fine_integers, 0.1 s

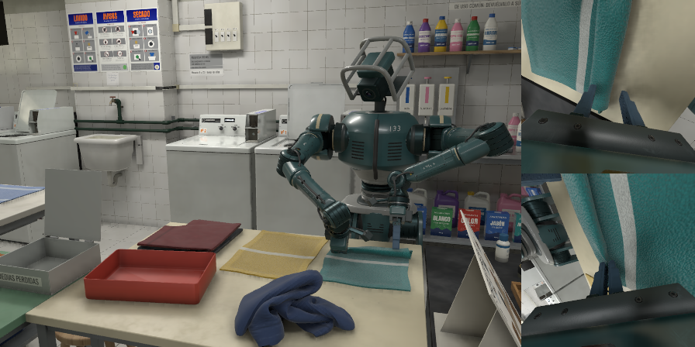R 430 -68 849, -67 1 -74, 74 0 -67, 4. L 378 89 854, 38 1 -92, -92 -1 -38, 43. Base. Camera 1801 116 1397, -93 -31 -22, -31 95 -2
43043,-6774,84896,-17910,-17835,6770,410,37807,8946,85430,-20209,19896,-3942,4256,0,0,0

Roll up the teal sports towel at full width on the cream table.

43024,-6781,84864,-17896,-17824,6784,266,37785,8946,84606,-20266,19954,-3873,4256,-18,-2,1
